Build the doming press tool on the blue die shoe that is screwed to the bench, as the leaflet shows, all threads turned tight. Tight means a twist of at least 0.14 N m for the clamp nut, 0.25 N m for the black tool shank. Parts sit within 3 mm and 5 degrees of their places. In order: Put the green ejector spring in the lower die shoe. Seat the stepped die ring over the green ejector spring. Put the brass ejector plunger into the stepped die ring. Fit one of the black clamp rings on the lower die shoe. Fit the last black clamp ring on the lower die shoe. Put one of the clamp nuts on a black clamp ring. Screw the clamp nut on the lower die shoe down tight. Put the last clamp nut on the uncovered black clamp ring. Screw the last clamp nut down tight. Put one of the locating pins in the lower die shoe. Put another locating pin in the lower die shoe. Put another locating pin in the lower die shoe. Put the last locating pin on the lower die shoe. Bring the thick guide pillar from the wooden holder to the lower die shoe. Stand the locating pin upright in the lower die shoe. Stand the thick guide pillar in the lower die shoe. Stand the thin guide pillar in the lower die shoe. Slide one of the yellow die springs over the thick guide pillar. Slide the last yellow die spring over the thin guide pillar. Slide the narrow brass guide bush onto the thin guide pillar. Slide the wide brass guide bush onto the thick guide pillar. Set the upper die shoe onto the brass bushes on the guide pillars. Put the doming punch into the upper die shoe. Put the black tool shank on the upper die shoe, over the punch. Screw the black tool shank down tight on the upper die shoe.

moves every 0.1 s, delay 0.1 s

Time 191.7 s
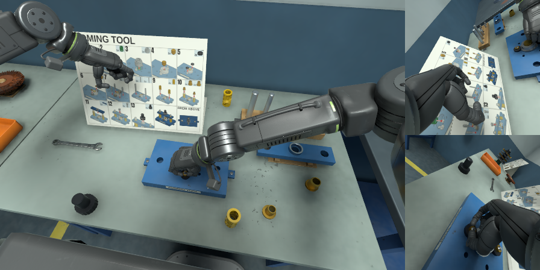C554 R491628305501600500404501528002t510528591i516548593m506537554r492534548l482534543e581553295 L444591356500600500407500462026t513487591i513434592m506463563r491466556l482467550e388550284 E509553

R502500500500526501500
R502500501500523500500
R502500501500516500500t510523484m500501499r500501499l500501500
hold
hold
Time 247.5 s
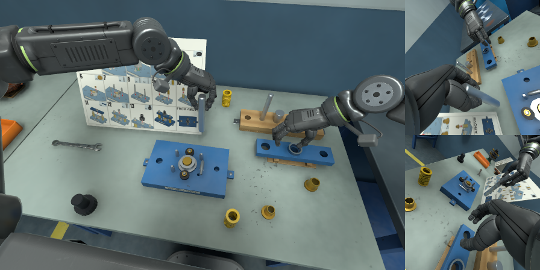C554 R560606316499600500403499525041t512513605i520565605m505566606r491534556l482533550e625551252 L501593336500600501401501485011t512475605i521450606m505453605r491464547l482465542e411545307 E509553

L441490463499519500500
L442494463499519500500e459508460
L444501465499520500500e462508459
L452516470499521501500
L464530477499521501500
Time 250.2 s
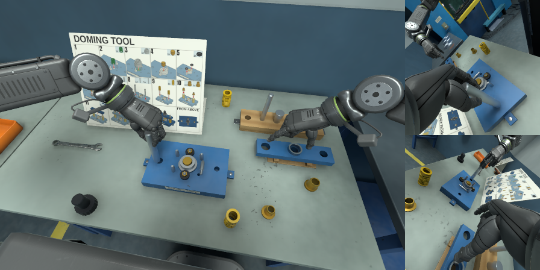C554 R560607316500600500403500525060t512490603i513589604m505537563r491534556l482533550e625551253 L470604318500600500405500530010t512475604i522450606m505453605r491464547l482465542e388554286 E509553

R463510492504497501500t500514493i500484489
R451513490506497502500t500513488i500488487
R441515488507496502500t500510488i501491491
R437516487507496503500t501511493i501490497e478502535
R435516487507496503500t501511497i501490499e474501539 Le501498501
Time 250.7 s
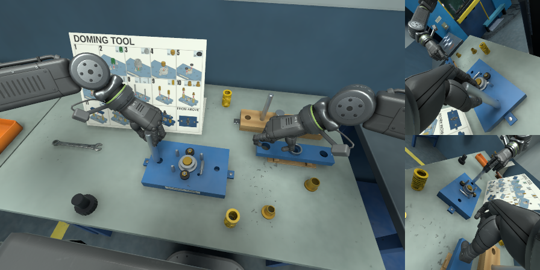C554 R546611314499600505402498522032t513508593i513568592m505537563r491534556l482533550e622551259 L470604318500600500405500530011t513475604i521450607m505453605r491464547l482465542e388554286 E509553

R434517487507496504500t501510499i501489500e468503542
R434517486507495504500t501509500i501495500
R434517486507495504500i501496500
R435517486507495504500t499496500i500498499m500500499
R439518488507496504500t500497499i501494498m500500497r500500497l500500498
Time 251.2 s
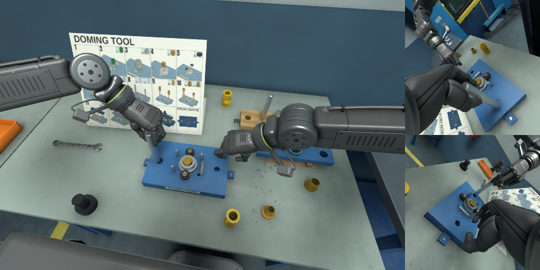C554 R520618310495599514401493515011t514523591i515556592m505536563r491534556l482533550e610552275 L470604318500600500405500530011t513475604i521450607m505453605r491464547l482465542e388553286 E509553

R454521490506497504500t500501500i500499500m501500500r501500500l501500500
R471523493505498503500m500500501r500500501l500500501
R486518496t500504500l500500501
Rt500501499i500498499r499500500 Li496518493m500506498
Rt501501500i499500500
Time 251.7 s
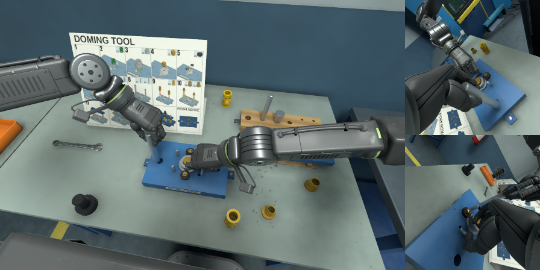C554 R502626308491597521401489510010t514523591i515554591m505536562r492534556l482533550e599564284 L470604318500600500405500530011t513475604i521450607m505453605r491464547l482465542e389553286 E509553

Ri500501500
Rt500501500 Li493517492m500505497
Rr501500500
Lt506480493i491517492
hold
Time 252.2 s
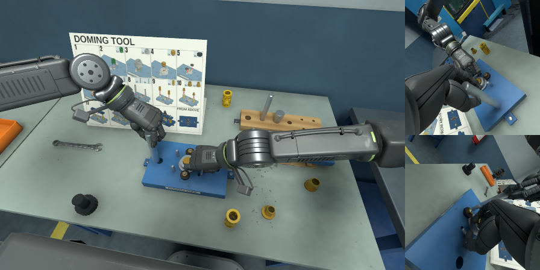C554 R502627308490597522401488510008t514524590i515555591m505536562r491534555l482533550e599566284 L470604318500600500405500530008t511474604i526452606m505454605r491464547l482465542e389553286 E509553

R503499498
hold
Li496518493
hold
R501500499 Li494519492m501503499
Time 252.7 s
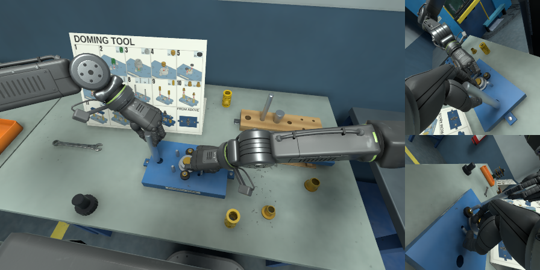C554 R502627308490597522401488510008t514525590i515555591m505536562r492534555l482533550e599566284 L470604318500600500405500530010t513475604i522450607m505454605r491464547l482465542e388553286 E509553

hold
hold
R501505499 Li500517494m500502499
R501510500
R501513500 Lt499479492i502517493
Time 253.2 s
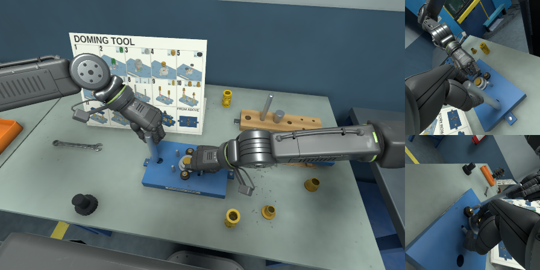C554 R502628308490597522401488510008t514525590i515555591m505536562r492534555l482533550e599566284 L470604318500600500405500530010t517475605i515449607m505455605r491464547l482465542e388553286 E509553

R500512499 Lt499480493i499519493m500501500
R500509499 Li498520492
hold
hold
Lt506482493i491519491m500501499
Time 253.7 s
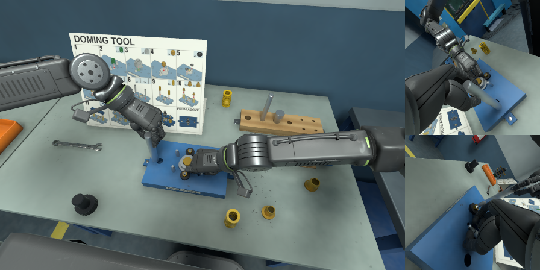C554 R502632308491597522401488510008t514525590i515555591m505536562r492534555l482533550e599569283 L470604318500600500405500530007t510472604i525450607m505455605r491464547l482465542e388553286 E509553

R501500499 Lt509484494i490519491m499506496
hold
Lt512484494i492518492
Lt509481493i497518493m500500499
Rt500504500i500496500 Li499517494m501497502
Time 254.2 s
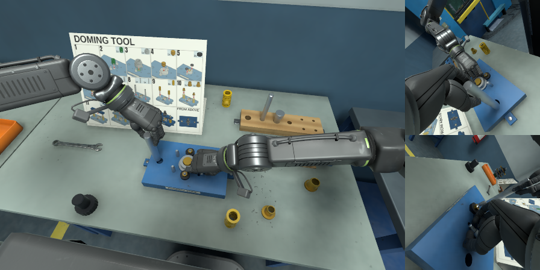C554 R502632308490597522401488510008t514525590i515555591m505536562r492534555l482533550e599569283 L470604318500600500405500530007t512474604i518449607m504460601r491464547l482465542e388553286 E509553

R500499499 Lt503480492i499519492m501496502
Ri500495500
Rt500502500i500495500 Lt501481493i498521491m499500500
R500500498i500495500 Li498520492m500501500
Rt500502500i500495500 Lt503482494m500504498
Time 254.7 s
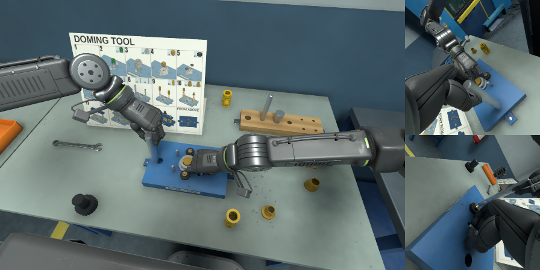C554 R502632308491597522401488510002t514528590i515550592m505536562r492534555l482533550e599569283 L470604318500600500405500530008t514473604i520448607m505457603r491464547l482465542e388553286 E509553

Rt500503500i501495500
Rt500500499i500499499 Lt508483494i492520491m500502499
Rt501503498i501497497m500500499r500500499l500500499
Rt501505497i501495496m500500497r500500497l501500498 Li493520491m500499500
Rt501506497 Li497519492m500498501
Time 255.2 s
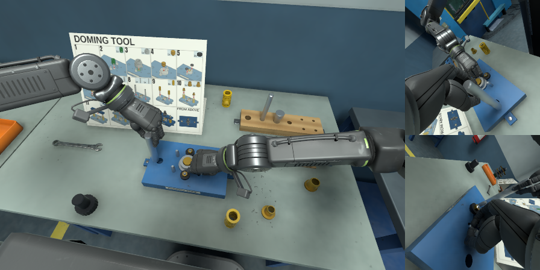C554 R502632308491597522401488510000t514529590i516546591m505536562r492534555l482533550e599569283 L470604318500600500405500530005t511472604i520448607m505461601r491464547l482465542e388553286 E509553

Rt501506497i501494497m500500497r500500498l501500498
Rm500500497r500500498l500500498 Li493520492m500501500
Rr499500498l500500498
Rm500500497r499500498l500500498 Lt508483493i491519491
hold
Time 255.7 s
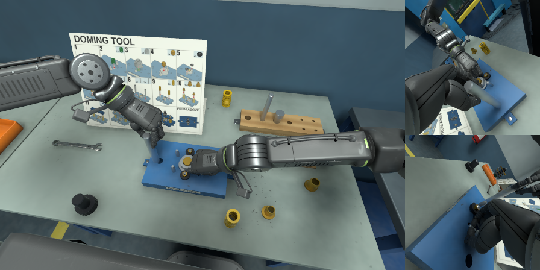C554 R502633308490597522401488510000t515530590i516546591m505536557r492534551l482533547e599569283 L470604318500600500405500530003t511472604i527452606m505460602r491464547l482465542e388553286 E509553

Rm500500498r500500498l500501498
Lt507481493i499518493m500498500
R502498498m500501498r500501498 Lt503481493m500499500
R504496496501502500500 L500500498t497488496i500506498m500501500
R507495491500505500500
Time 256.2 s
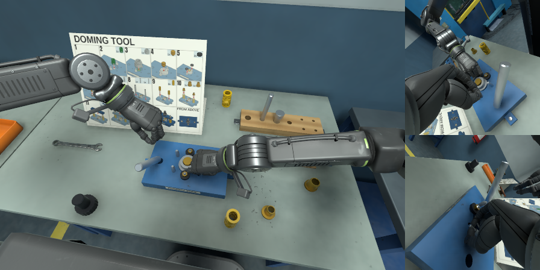C554 R502633308490597522401488510000t515530590i516546591m505537554r492534549l482534544e599569283 L470604318500600500405500530000t519465602i519458604m505460601r491464547l482465542e388553286 E509553

R510496484500508500500r500501499l500501499 Lt495503503i500501501m500498504r501502509l501502508
R512498479500511500500 Lt496502503
R513499477500513500500 L501499499t497500502
R511499480501511501500
L501499499t500491497i499505498m500504498r500500499l500500499
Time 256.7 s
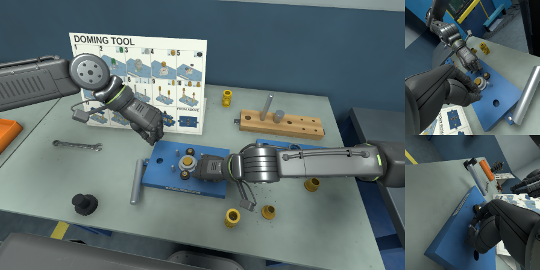C554 R506631302493597522403488521000t515530590i516546591m505537553r492535548l482535543e603575278 L470604318500600500405500530000t513467605i520457605m505459605r492466555l482467550e388553286 E509553

Lt501484493i498509497m499507496r500500497l500500498
R501500498500501500500 Lt501487495i498507498m500505497
R501500499 Lt500498499i499502499m500501500r500500498l501500498
R500499499 Lm501500500r500500498l500500498
Lr500500498l500500498
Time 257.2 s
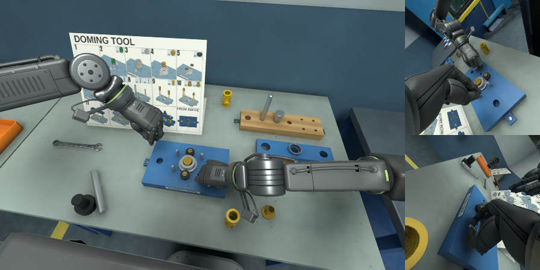C554 R507631300494597523404487526000t515530590i516546591m505537553r492535548l482535543e605578275 L470604318500600500405500530000t513464604i520459605m505460604r492466553l482467548e388553286 E509553

R500499499 Lt500496499r499499499
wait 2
Lt500496498
Lt500497498i500499500l500500501
Lm499500500r500500501
Lt500496499r501500500
R501500498 Ll501500500
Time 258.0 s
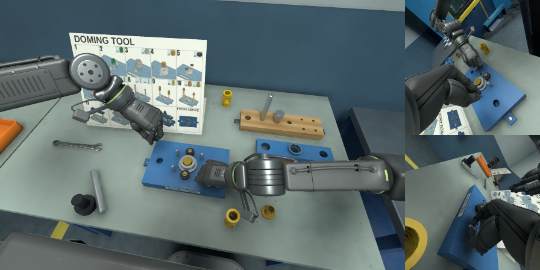C554 R507631300494597523404488526000t515530590i516546591m505537553r492535548l482535543e605578275 L470604318500600500405500530000t513466604i519460605m505460605r491465551l482467547e388553286 E509553

R502501496500502500500 Lt500496499m500501500r500500499
R503502495500503500500 Ll500500499
hold
R501502497
hold
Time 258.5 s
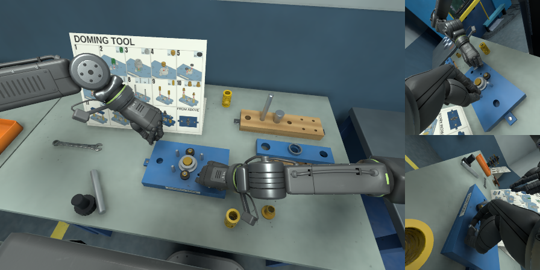C554 R508632299494597523405488529000t515530590i516546591m505537553r492535548l482535543e606579274 L470604318500600500405500530000t512466604i519460605m505460605r492465551l482467546e388553286 E509553

Li501499500
hold
hold
Rt501503499i501497499
Rt500501500i500499500
Rt500499500i500501500
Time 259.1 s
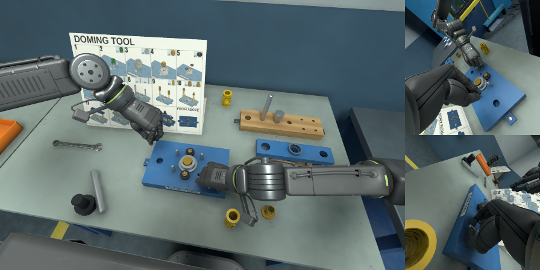C554 R508632298495597523405488529000t515530590i516546591m505537553r492535548l482535543e606580274 L470604318500600500405500530000t512466604i520460605m505460605r492466551l482467546e388553286 E509553

Rt500498500i500502500
Rt500498499i500502499
Rt500497500i499503500
Rt499492502i498509500m500499503r500500501l500499502
Rt499493501i498510500m500499506r500499503l500499503
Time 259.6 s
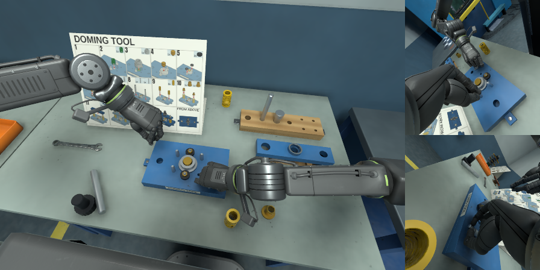C554 R508632298495597523405488529003t515527589i516549591m505537553r492535548l482535543e606580274 L470604318500600500405500530000t512466604i520460605m505460605r492466551l482467546e388553286 E509553

Rm500499506
Rm500500505r500499505l501499504
Ri500501500m500500503
Rm500501502r500500504l501500503
Rr500500502
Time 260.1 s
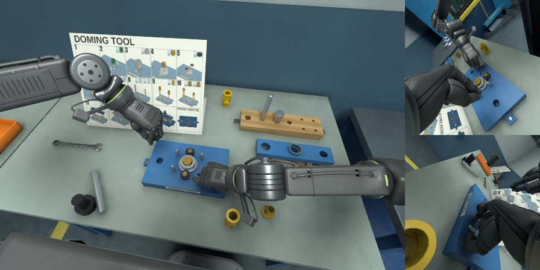C554 R508632298495597523405488529014t514521590i514559591m505536561r492534553l482533548e606580274 L470604318500600500405500530000t512466604i520460605m505460605r492466551l482467546e388553286 E509553

R501499499m500500501l500500501
R501497499499500500500r500500501
R501493500498500500500
R501491501494500500500
R502493503488500501500
R502495504483500502500
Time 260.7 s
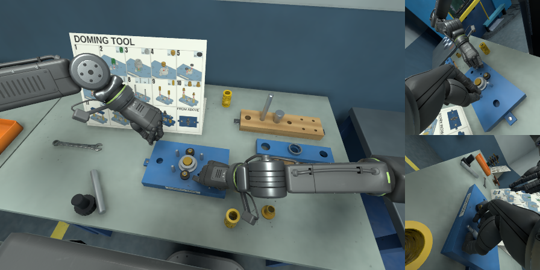C554 R508631299495598521405488529014t514520590i514559591m505536562r492534556l482533550e606578274 L470604318500600500405500530000t512466604i520460605m505460605r492466551l482467546e388553286 E509553

R503497506479501503500
R503498506478501503500
R503498507478501503500
R503498507478501503500
R503498507478501503500
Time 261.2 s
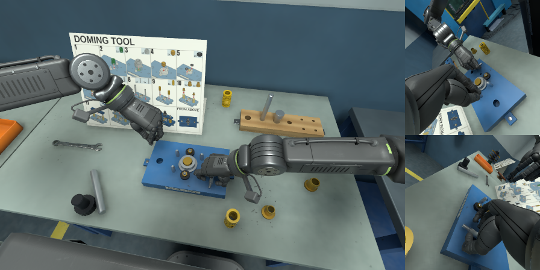C554 R509630300491599495406493532014t514520590i514559591m505536562r492534556l482533550e605570278 L470604318500600500405500530000t512466604i520460605m505460605r492466551l482467546e388553286 E509553

R502498507478501503500 Lt499497498
R502498506477500503500
R502499505480500503500
hold
R501499500
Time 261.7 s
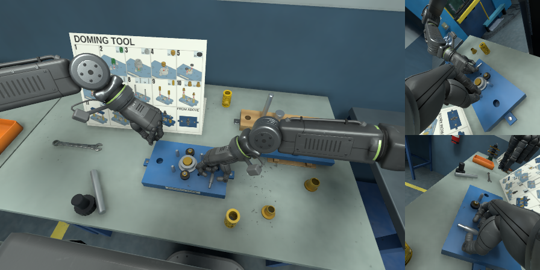C554 R510629302487593465406499534014t514520590i514559591m505536562r492534556l482533550e602569280 L470604318500600500405500530000t512466603i520460605m505460605r492466551l482467546e388553286 E509553

hold
hold
hold
R499505499500496500500t501505500i501495500e495503503
R499510499500493500500e491506505
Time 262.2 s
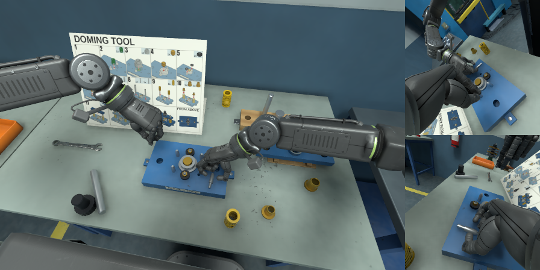C554 R510629302486591460406500534014t514521590i514558591m505536562r492534556l482533550e602571280 L470604318500600500405500530000t512466603i520460605m505460605r492466551l482467546e388553286 E509553

R498512499500493500500i501495500 Li500499500
R499510499i500495500
Rt500501500i500495500
Rt500502500i500495500 Lt500496499
Rt500503500i501495500
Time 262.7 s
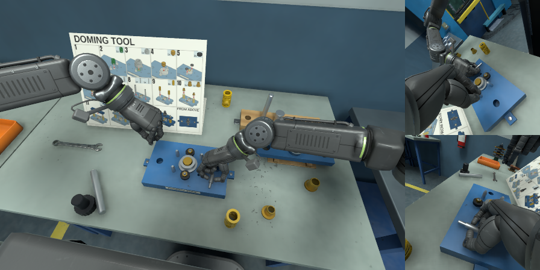C554 R509633302488591459404500528005t515526590i515550592m505536562r492534556l482533550e600573282 L470604318500600500405500530000t512466603i520460605m505460605r492466551l482467546e388553286 E509553

Rt500503500i501495500
Rt500500499i500499499
Rt500503498i500497497m500500498r500500498l500500498
Rm500500497
Rt500503499i500497499r500500497l501500498
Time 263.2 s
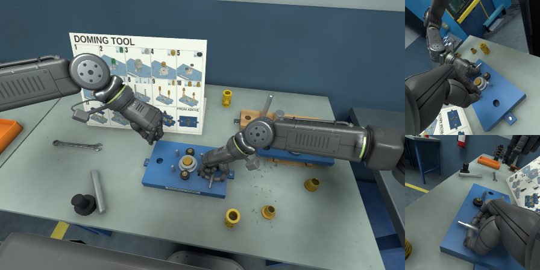C554 R509633302488591460404500528003t515527590i515548591m505536561r492534554l482533549e600573282 L470604318500600500405500530000t512466604i520460605m505460605r492466551l482467546e388553286 E509553

Rm500500497l501500498
Rr500500498
Rr500501498l500501499
R501498498
R501489498
R501480498501499500500
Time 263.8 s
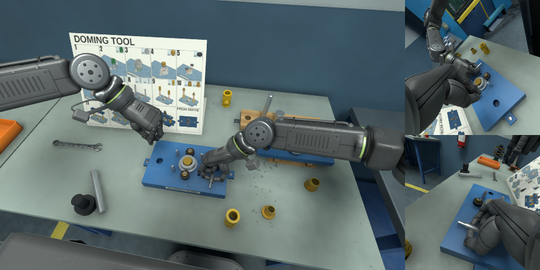C554 R509633302488591460404500528002t515527590i515548592m505536557r492535551l482534546e600573282 L470604318500600500405500530000t512466604i520460605m505460605r492466551l482467546e388553286 E509553

R500476499506496499500
R499477498511492498500
R498481498516488497500
R498484497518486497500
R497486497520485497500e497480506
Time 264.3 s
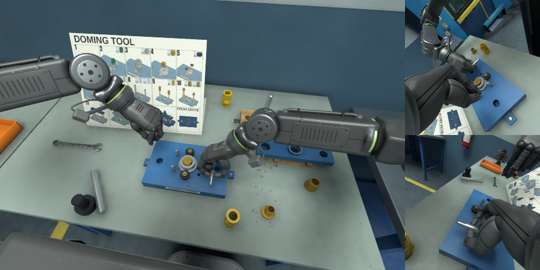C554 R509625302493594468402500521002t515527590i515548592m505536557r492535551l482534546e601567282 L470604318500600500405500530000t512466604i520460605m505460605r492466551l482467546e388553286 E509553

R497487498521484498500
R496488498521484499500
R496489498521484500500
R495490498521485501500
R495491499521485502500
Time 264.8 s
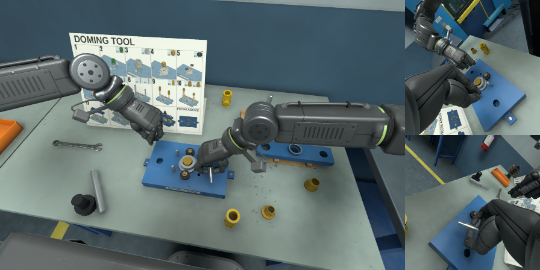C554 R508620303500600495400500500002t515527590i515548592m505536557r492535551l482534546e600561284 L470604318500600500405500530000t512466604i520460605m505460605r492466551l482467546e388553286 E509553

R494492499520485503500
R494492500520485504500
R493493500520485505500
R493494501520485505500
R493495501520485506500
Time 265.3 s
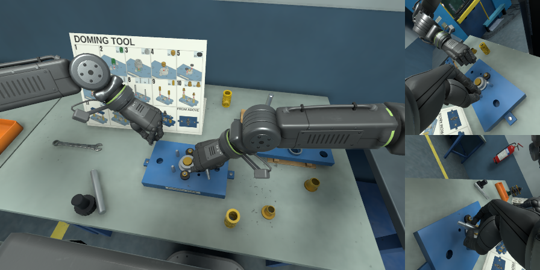C554 R505617304495597523402500479002t515527590i515548592m505536557r492535551l482534546e600559284 L470604318500600500405500530000t512466604i520460605m505460605r492466551l482467546e388553286 E509553

R493496501520485507500e504502497
R494498501520485508500
R494499500519485509500
R495501500519485510500
R496502501518485511500
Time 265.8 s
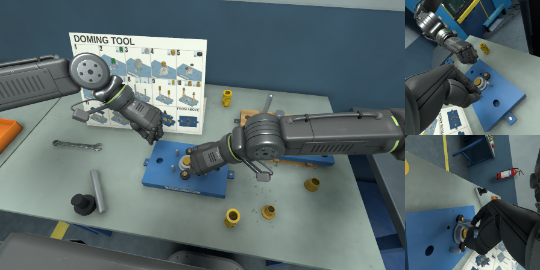C554 R502615306479586546409500458002t515527590i515548592m505536557r492535551l482534546e602560283 L470604318500600500405500530000t512466604i520460605m505460605r492466551l482467546e388553286 E509553

R497504501518485511500
R498505500517484512500
R499507500517484513500
R499508501517485513500e506516491
R500510501516486514500
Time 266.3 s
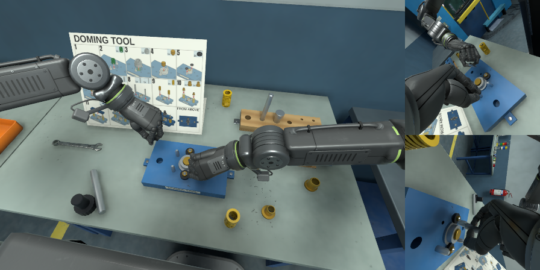C554 R499617307455568558421499439002t515527590i515548592m505536557r492535551l482534546e605562280 L470604318500600500405500530000t512466604i520460605m505460605r492466551l482467546e388553286 E509553

R500512501515486514500
R502514500513487513500
R503515499511489512500
R502512499i501497498
R501507499504497505500t501503499i501496498m500501499l500500499
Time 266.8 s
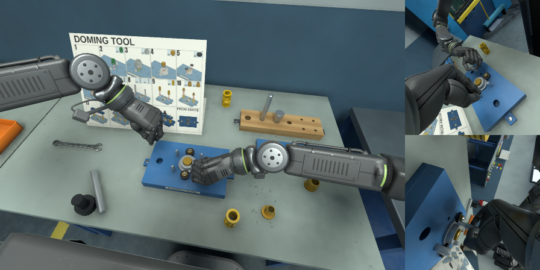C554 R499621308434548558433500425002t515527590i515548592m505536557r492535551l482534546e607583270 L470604318500600500405500530000t512466604i520459605m505460605r492466551l482467546e388553286 E509553

Rt501502500i501497499 Li500501499
Ri500497499
R500499499501500500500
Rl500500501
Lt499496499i500499500
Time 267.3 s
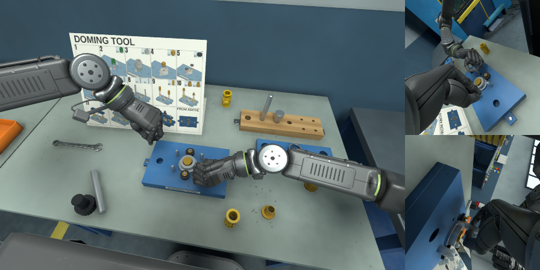C554 R499623308431543558436499424003t515526591i515547592m505537557r492535551l482534545e607588267 L470604318500600500405500530000t512466604i520461605m505460605r492466551l482467546e388553286 E509553

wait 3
R500500499
hold
hold
R500502499
R500504498
R500506498
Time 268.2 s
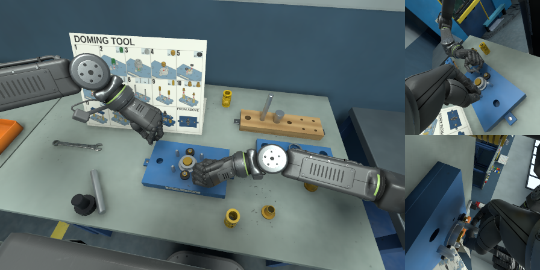C554 R499624308431543558436500423003t515526591i515547592m505537556r492535551l482534546e607588267 L470604318500600500405500530000t512466604i520461605m505460605r492466551l482467546e388553286 E509553

R500506499
R500505499
R500505499
R500506499
R501508499
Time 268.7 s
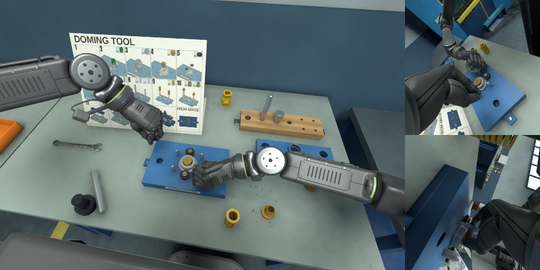C554 R498626307431543558436500423003t515526591i515547592m505537556r492535551l482534546e606590266 L470604318500600500405500530000t512466604i520461605m505460605r492466551l482467546e388553286 E509553

R501509499
R501509499
R500506499
R500503499
Lt500497498
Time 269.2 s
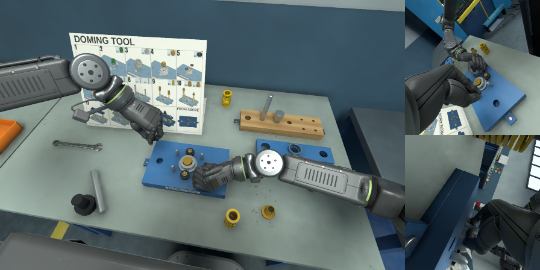C554 R498629308431543558436500423003t515526591i515547592m505537556r492535551l482534546e605592265 L470604318500600500405500530000t512466604i520461605m505460605r492466551l482467546e388553286 E509553

hold
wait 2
Rt500502499i500499499 Lt500496499
Rt501500500i500499500
Rt500499500i500501500
Rt500498500i500502500
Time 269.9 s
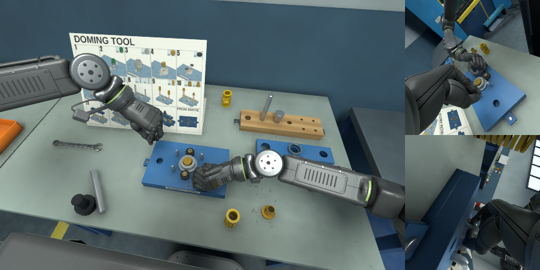C554 R498630307431543558436500423004t515526591i515548592m505537556r492535551l482534546e605592265 L470604318500600500405500530000t512466603i520461604m505460605r492466551l482467546e388553286 E509553

Rt500497500i500503500
Rt500497500i500503500
Rt499493501i499510500m500500502r500500502l500500501
Rt499495500m500499504r500499502l500499502
Rt499498499m500499504r500499503
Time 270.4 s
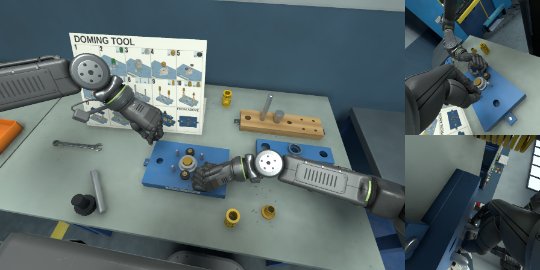C554 R498630307431543558436500423012t515521591i515553592m505537557r492535551l482534546e605592265 L470604318500600500405500530000t512466603i520461604m505460605r492466551l482467546e388553286 E509553

Rm500500503l501499502
Rm500500502r500500502
Rl500500501 Lt500497499
R501493499r500500501l500500501
R501483499e504486507
R504474498499503498500e509473511
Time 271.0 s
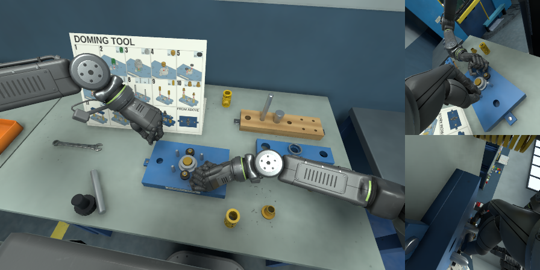C554 R498629307431543558436500423016t514519590i514559592m505536562r492534555l482532550e605592265 L470604318500600500405500530000t512466603i520461605m505460605r492466551l482467546e388553286 E509553

R510470498496508495500
R519471496493513492500
R529475495490517490500 Li500499500
R536478494488518490500
R539480494487519491500e521448489
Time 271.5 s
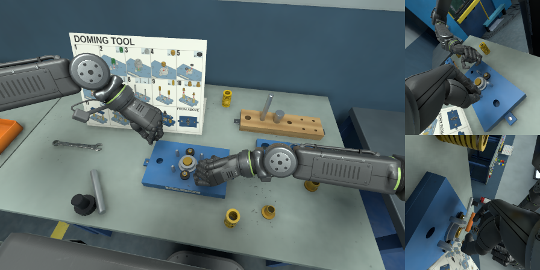C554 R504619307441551563427501432016t514519590i514559592m505536562r492534555l482532550e611574270 L470604318500600500405500530000t512466603i520461605m505460605r492466551l482467546e388553286 E509553

R540481494487520491500
R540482495487520492500
R540482496486520492500
R540483496486520493500
R540483496485520493500
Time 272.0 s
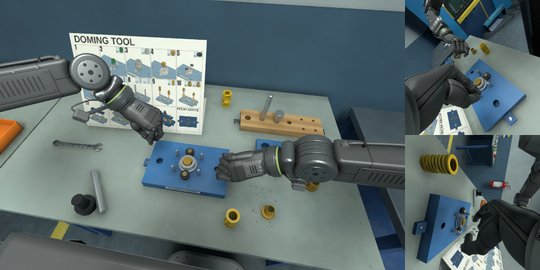C554 R520612305466568565412500453016t514519590i514559592m505536562r492534555l482532550e620560261 L470604318500600500405500530000t512466604i519461605m505460605r492466551l482467546e388553286 E509553

R540483496485520494500
R540483497485520495500
R540484497484520496500
R541484497484520496500 Li501498500
R541483497484520497500
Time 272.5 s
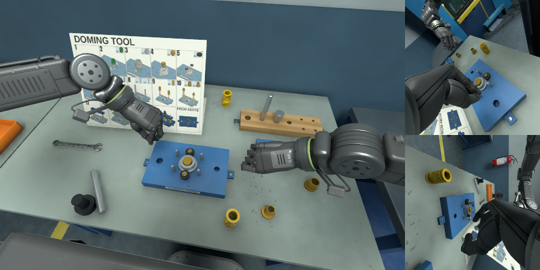C554 R537606303488582556402500480016t514519590i514559592m505536562r492534555l482532550e627555248 L470604318500600500405500530000t512466604i519461605m505460605r492466551l482467546e388553286 E509553

R541483497484520498500
R541483497484519499500
R542483497484519500500
R543484497484519501500
R543485498484520502500
